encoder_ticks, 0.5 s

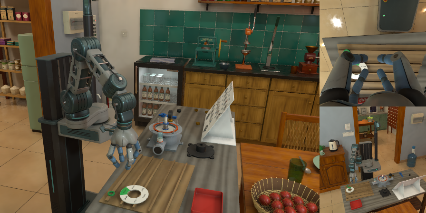R joints 87 -64 15 119 0 46 -70, 374 -293 102, 0 0 -100, 68 73 0, 43, tips 0 -31 158, 31 0 158, 0 31 158, -31 0 158. Torso joints 582. Base. Camera 816 -1187 705, -30 89 -34, 94 33 3
3039,1315,2218,3405,2046,2573,1253,43,0,-31,158,31,0,158,0,31,158,-31,0,158,582,0,0,2048

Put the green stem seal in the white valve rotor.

3062,1446,2347,3285,2049,2561,1108,43,0,-31,158,30,0,158,0,31,158,-31,0,158,582,0,0,2048
